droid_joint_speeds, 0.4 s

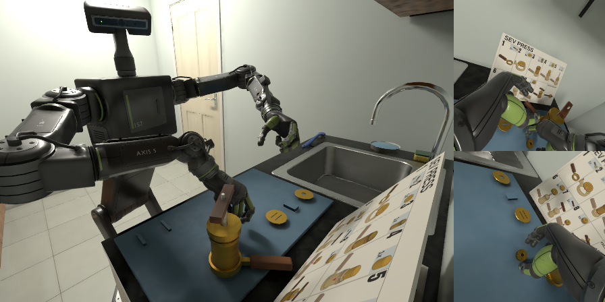R joints 80 39 -92 109 48 -64 62, 507 -92 47, -1 -1 -100, 95 30 -1, 44, tips 15 18 125, 24 76 125, 6 76 125, -10 40 66, -21 39 60. L joints 105 40 -115 96 -44 4 -142, 573 5 233, -7 -91 -42, -100 8 0, 44, tips 15 -17 124, 24 -76 125, 7 -76 125, -10 -40 66, -21 -39 60. Torso joints 475. Base. Camera 743 -488 420, -49 79 -37, 85 52 -3

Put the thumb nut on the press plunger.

[-0.10, -0.02, -0.03, -0.05, -0.11, 0.06, 0.03, 0.55, 0.000, 0.000, 0.000, 0.000, 0.000, 0.000, 0.000, 0.000, 0.000, 0.000, 0.000, 0.000, 0.000, 0.000, 0.000, 0.00, 0.00, 0.00, 0.00, 0.00, 0.00, 0.00, 0.54, 0.000, 0.000, 0.000, 0.000, 0.000, 0.000, 0.000, 0.000, 0.000, 0.000, 0.000, 0.000, 0.000, 0.000, 0.000, 0.000, 0.000, 0.000, 0.000]
